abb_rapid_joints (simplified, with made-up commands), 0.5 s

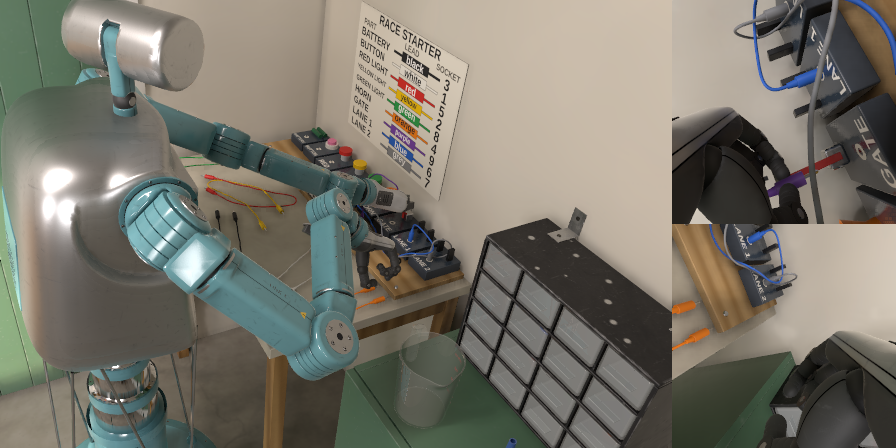R joints 50 32 -54 117 12 -103 35, 502 -199 134, 7 -42 -91, 99 16 0, 12, tips 18 28 107, 17 66 108, 6 44 75. L joints 66 4 -73 51 -16 -47 12, 733 92 114, 68 60 -42, -67 74 -3, 1, tips 18 -35 107, 19 -56 109, 6 -45 63. Torso joints 317. Base. Camera -137 -1006 994, 44 69 -58, 87 -48 9
T_ROB_R: MoveAbsJ [50.0,32.0,-54.4,117.0,11.7,-102.5,35.0], v10, fine, tool0;
T_ROB_R: g_MoveTo 11.5;
T_ROB_R: Set_thumb [17.7,28.3,106.6];
T_ROB_R: Set_index [17.3,66.0,107.8];
T_ROB_R: Set_middle [6.4,43.8,74.6];
T_ROB_L: MoveAbsJ [65.7,3.7,-73.1,50.7,-15.7,-46.7,11.7], v10, fine, tool0;
T_ROB_L: g_MoveTo 0.7;
T_ROB_L: Set_thumb [18.1,-34.6,106.5];
T_ROB_L: Set_index [18.7,-55.7,108.5];
T_ROB_L: Set_middle [6.2,-44.8,62.7];
Set_torso [317.4];
Set_base [0.0,0.0,0.0];

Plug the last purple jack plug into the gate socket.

T_ROB_R: g_MoveTo 11.7;
T_ROB_R: Set_thumb [17.4,27.5,106.2];
T_ROB_R: Set_index [17.1,66.0,107.5];
T_ROB_L: MoveAbsJ [64.4,1.8,-73.6,45.9,-19.7,-43.9,15.4], v40, fine, tool0;
T_ROB_L: g_MoveTo 0.0;
T_ROB_L: Set_thumb [18.3,-40.2,103.9];
T_ROB_L: Set_index [19.8,-49.7,104.5];
